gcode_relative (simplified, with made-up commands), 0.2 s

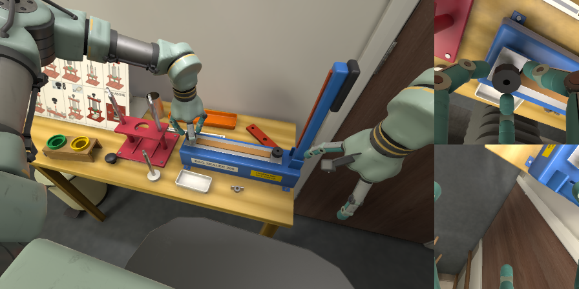R 413 -166 1071, 17 4 -99, 98 5 17, 142, tips 0 -82 147, 71 41 147, -71 41 147. L 514 239 977, 0 0 -100, 86 -51 -1, 42, tips 0 29 147, 25 -14 146, -25 -14 146. Base. Head 17 50. Camera 101 22 1476, 61 19 -77, 29 -96 0

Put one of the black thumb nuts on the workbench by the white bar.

T2 G91 G1 X0.2 Y0.4 Z-0.9 A0.0 B0.0 C0.0 S41.9
